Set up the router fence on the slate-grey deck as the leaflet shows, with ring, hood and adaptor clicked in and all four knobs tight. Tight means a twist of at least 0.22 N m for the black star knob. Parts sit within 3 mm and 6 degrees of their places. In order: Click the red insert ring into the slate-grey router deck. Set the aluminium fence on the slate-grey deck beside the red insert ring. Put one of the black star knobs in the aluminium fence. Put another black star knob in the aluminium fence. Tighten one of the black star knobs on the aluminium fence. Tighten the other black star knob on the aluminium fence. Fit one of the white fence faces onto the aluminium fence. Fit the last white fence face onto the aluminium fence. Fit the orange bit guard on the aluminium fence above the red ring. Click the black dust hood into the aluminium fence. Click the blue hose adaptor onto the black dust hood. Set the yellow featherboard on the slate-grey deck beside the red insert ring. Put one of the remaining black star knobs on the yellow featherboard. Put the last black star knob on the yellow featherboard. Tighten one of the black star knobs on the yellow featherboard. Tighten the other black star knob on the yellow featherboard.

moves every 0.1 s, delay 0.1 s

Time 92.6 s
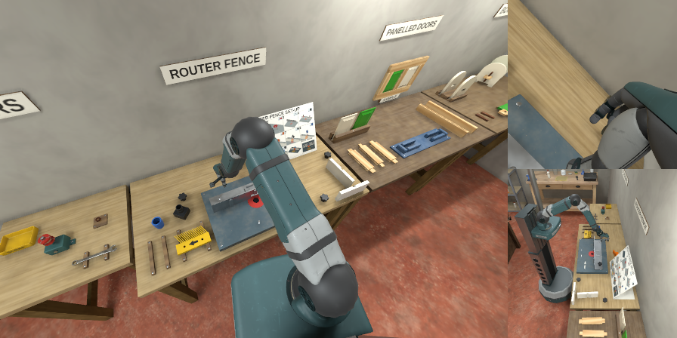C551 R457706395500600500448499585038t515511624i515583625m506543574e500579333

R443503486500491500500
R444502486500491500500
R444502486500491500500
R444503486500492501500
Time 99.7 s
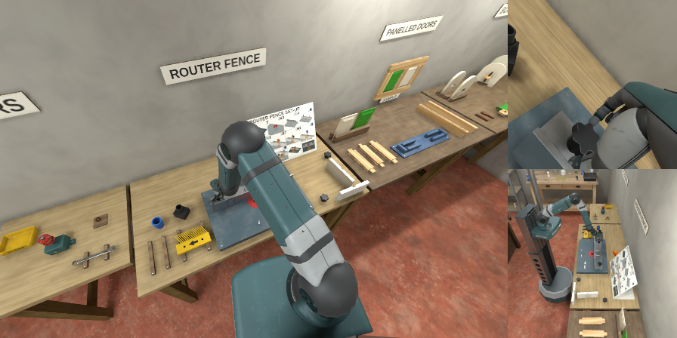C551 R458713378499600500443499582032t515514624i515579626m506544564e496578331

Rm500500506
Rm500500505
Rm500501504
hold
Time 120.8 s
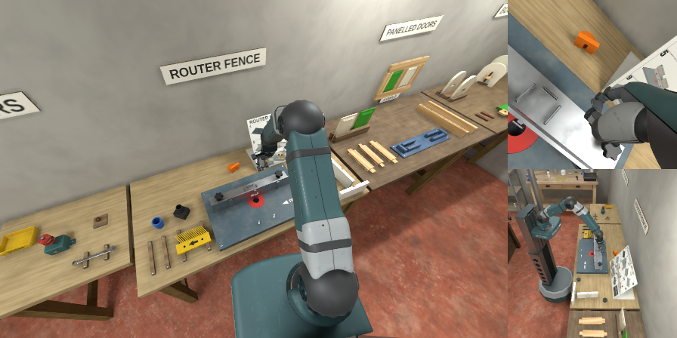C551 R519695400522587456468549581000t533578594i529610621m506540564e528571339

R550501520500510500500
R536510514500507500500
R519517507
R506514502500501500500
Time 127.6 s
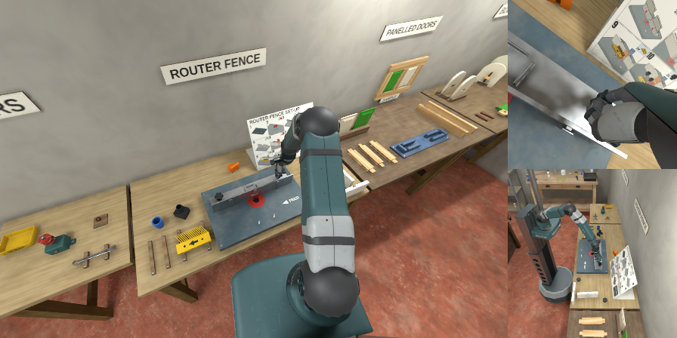C551 R538707400516587453479549584000t533578594i529591625m506540564e540578345

R505500515501501500500i502518496
R512501511501503500500i501518496
R518501508501504500500
R521501503500504500500i495508497
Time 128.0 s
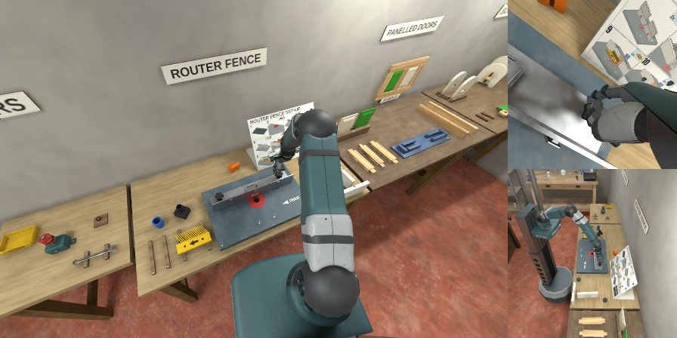C551 R539707404516587454479549585000t533578594i537611620m506540564e540581346

R520501498500504500500i493503499
R516501492500504500500i493500500
R511500488i493499501
R505500484i493497502
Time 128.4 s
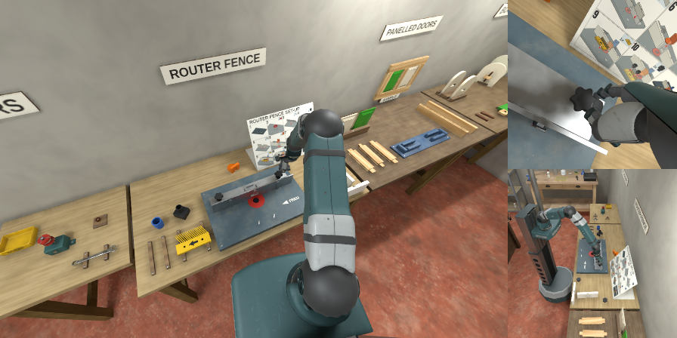C551 R545707403513588453484548586000t533578594i531620616m506540564e543581345

R500501481i495495503
R493501482499499500500i498493504
R486501487499497500500i500490505
R479500497499495500500i504489505
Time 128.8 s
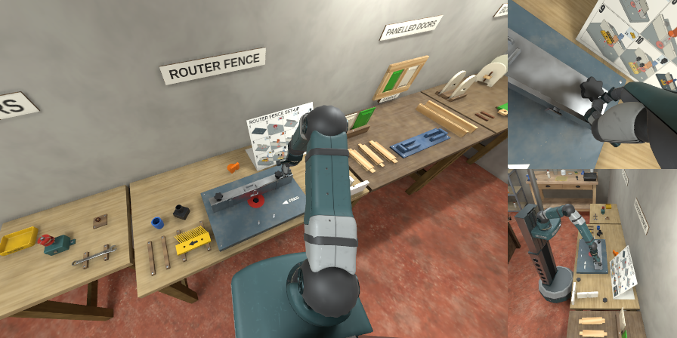C551 R544707397513588454484548586000t533578594i518618617m506540564e544577344

R475500508499494500500i508491504
R477500518500494500500i510498501
R484501523i508505499
R494501521i506510498
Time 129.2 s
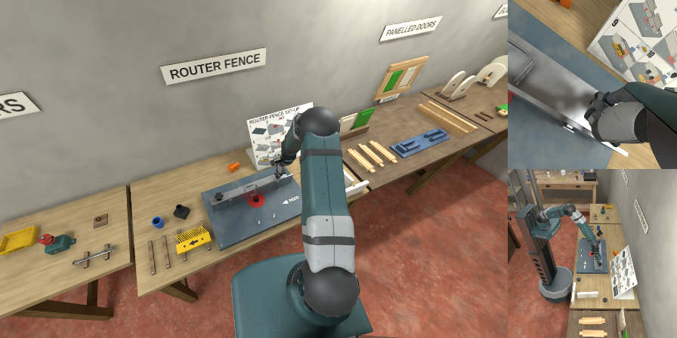C551 R538707400516587453479549584000t533578594i524589626m506540564e540578345

R504500517501500500500i505516497
R512500513501502500500i504519496
R517500511502504500500i502520496
R516500509i499523495
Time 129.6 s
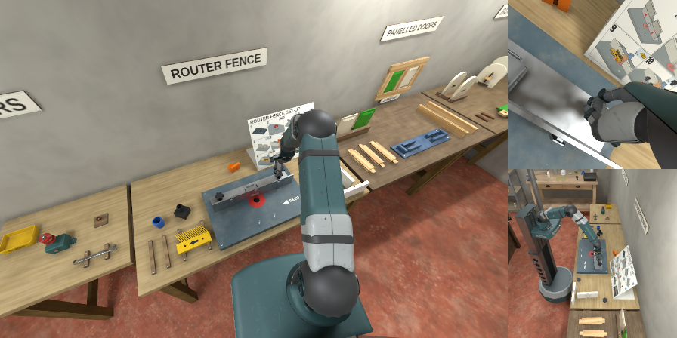C551 R538707403516586452478550584000t533578595i536590625m506540564e540581347

Ri495525494
Ri490525493
Ri487515495
Ri490508497
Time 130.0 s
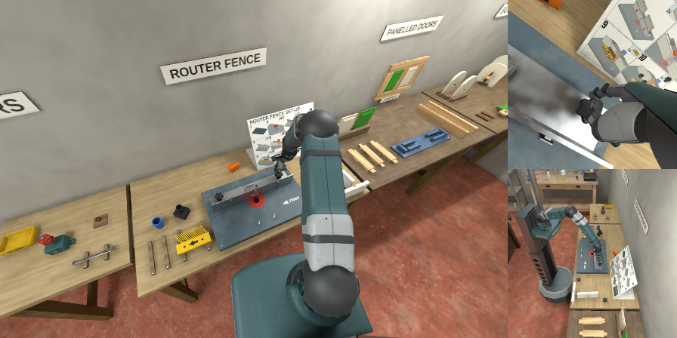C551 R540707404516587454480549585000t533578594i537618617m506540564e541582345

R498499499500501500500i491499501
R486500500500498500500i497490504
R483500500500497500500i500488505
R494500496500499500500i502493503
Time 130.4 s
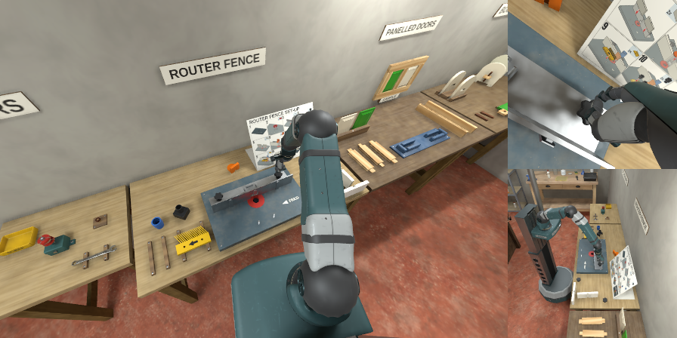C551 R537707405516587454479548585000t533578594i526617618m506540564e540582346

R506500494500501500500i502495502
R511500496500502500500i501495502
R511501499499502500500i499494503
R511501498499503500500i497490504
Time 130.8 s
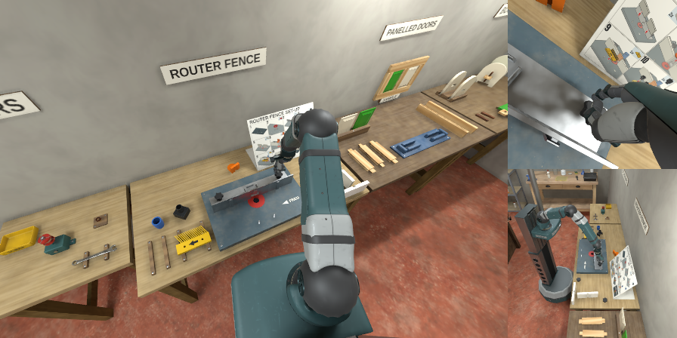C551 R539707404515588454479548585000t533578594i534616618m506540564e540581345

R512501497i494490505
R513502497i492492504
R514502496499503500500i490491505
R514502495i488487506
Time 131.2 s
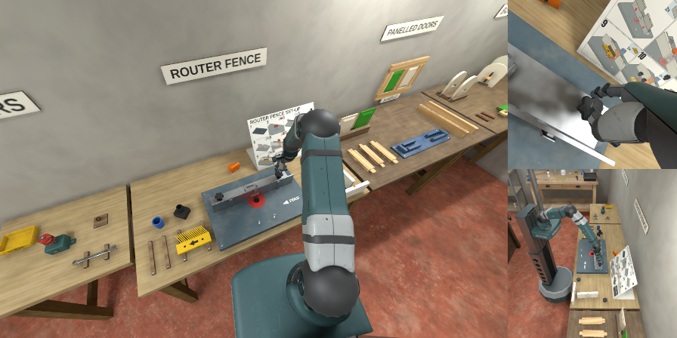C551 R541707404515588454481548585000t533578594i538619616m506540564e542581345

R514502495499503500500i487481508
R514502496499503500500i486483507
R514502496i484476510
R514502495
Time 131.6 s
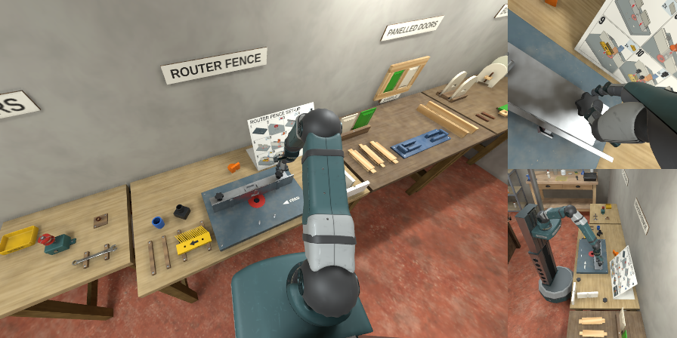C551 R543707403515588454481548586000t533578594i538621615m506540564e543580345

Ri483474510
R513502495i482473511
Ri481471511
Ri481470511
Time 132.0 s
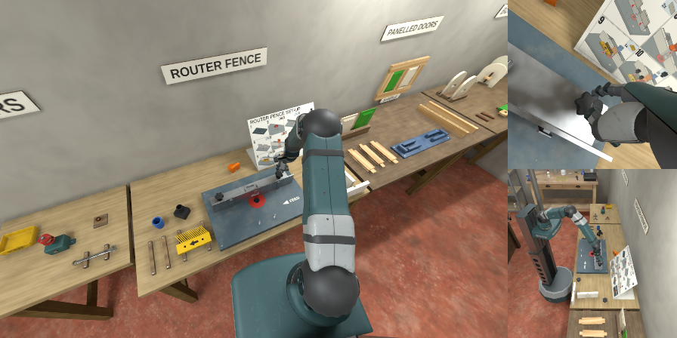C551 R543707404515588455481548586000t533578594i537621616m506540564e543580345

Ri481466510
Ri482465510
Ri483463509
Ri483462509
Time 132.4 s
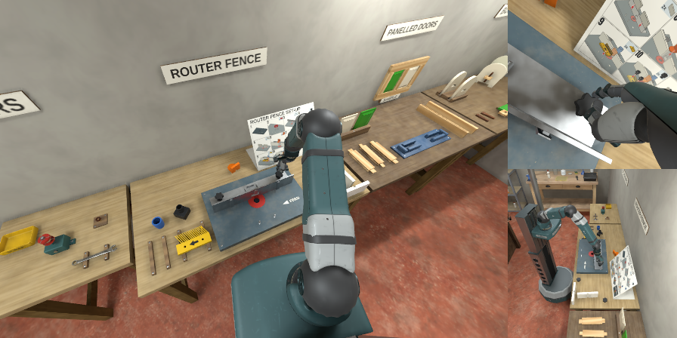C551 R543707404515588455481547586000t533578594i534619617m506540564e543580345

Ri483461509
R511502495
R505501501498502501500i483460508
R501498506498501501500i484460507
